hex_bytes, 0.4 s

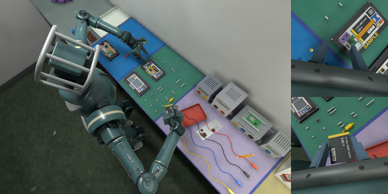R 23 1020 363, -15 65 75, 98 0 19, 53. L -132 1043 800, 51 84 -16, -29 -1 -96, 51. Base. Camera 1110, -11 91 41, 99 12 0

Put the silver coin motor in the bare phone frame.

A8C5A0B0994F80A6DA9077305CE800666A2B9F1893800800800
